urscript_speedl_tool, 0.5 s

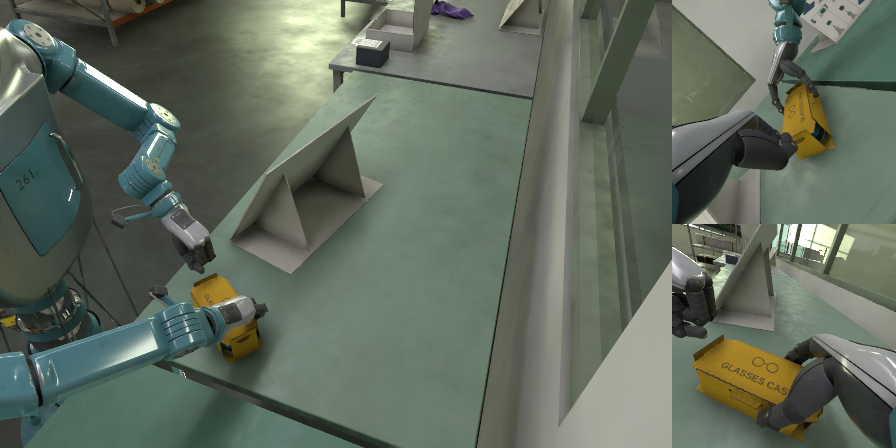R -201 754 569, -25 89 38, 83 0 55, 75, tips 15 3 125, 21 93 126, 4 94 125. L -277 736 700, 16 99 -6, -83 16 53, 0, tips 35 -66 102, 21 -42 64, 6 -41 64. Base. Camera 799, 0 66 75, 100 -1 0

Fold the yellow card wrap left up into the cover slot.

speedl(in_tool([-0.001, 0.001, -0.001, 0.00, 0.00, 0.00]), a=5) # right
rq_move(30) # right
set_thumb([-0.002, -0.028, -0.001]) # right
set_index([0.000, 0.022, -0.001]) # right
set_middle([0.000, 0.019, 0.000]) # right
speedl(in_tool([-0.017, 0.078, -0.075, -0.36, -0.14, 0.04]), a=5) # left
rq_move(255) # left
set_thumb([0.000, 0.003, 0.001]) # left
set_index([0.000, 0.000, 0.000]) # left
set_middle([0.000, 0.000, 0.000]) # left
set_base([0.000, 0.000, 0.000])
